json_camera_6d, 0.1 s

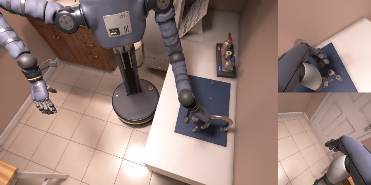R -436 45 807, 8 48 87, 21 85 -49, 96, tips 15 -12 123, 21 106 124, 4 106 125, -13 107 122, -28 104 102. L 324 176 859, 5 60 80, -95 -22 22, 29, tips 15 -25 125, 23 -69 125, 6 -69 125, -10 -40 66, -22 -39 60. Base. Camera 1011, -8 -48 -87
{"right": {"position": [-0.436, 0.045, 0.807], "rotation": [0.974, -0.226, 0.031, 0.212, 0.847, -0.488], "gripper": 0.096, "thumb": [0.015, -0.012, 0.123], "index": [0.021, 0.106, 0.124], "middle": [0.004, 0.106, 0.125], "ring": [-0.013, 0.107, 0.122], "little": [-0.028, 0.104, 0.102]}, "left": {"position": [0.324, 0.176, 0.859], "rotation": [-0.305, 0.773, -0.556, -0.951, -0.220, 0.217], "gripper": 0.029, "thumb": [0.015, -0.025, 0.125], "index": [0.023, -0.069, 0.125], "middle": [0.006, -0.069, 0.125], "ring": [-0.010, -0.040, 0.066], "little": [-0.022, -0.039, 0.060]}, "base": [0.000, 0.000, 0.000]}

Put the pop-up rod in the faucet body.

{"right": {"position": [-0.435, 0.045, 0.807], "rotation": [0.974, -0.226, 0.030, 0.212, 0.847, -0.488], "gripper": 0.096, "thumb": [0.015, -0.012, 0.123], "index": [0.021, 0.106, 0.124], "middle": [0.004, 0.106, 0.125], "ring": [-0.013, 0.107, 0.122], "little": [-0.028, 0.104, 0.102]}, "left": {"position": [0.326, 0.182, 0.872], "rotation": [-0.313, 0.769, -0.557, -0.949, -0.231, 0.214], "gripper": 0.029, "thumb": [0.015, -0.025, 0.125], "index": [0.023, -0.069, 0.125], "middle": [0.007, -0.069, 0.125], "ring": [-0.010, -0.040, 0.066], "little": [-0.021, -0.039, 0.060]}, "base": [0.000, 0.000, 0.000]}
